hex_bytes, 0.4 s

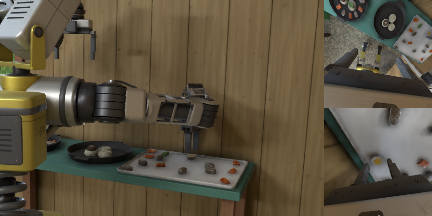R 123 375 1455, 0 100 0, -51 0 -86, 51. L -290 50 1369, 0 100 0, 100 0 -7, 110. Base. Camera 422, 1 16 99, 100 -3 0

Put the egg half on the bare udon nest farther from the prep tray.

7F780285487474B9F5894800800800800800800000800800800
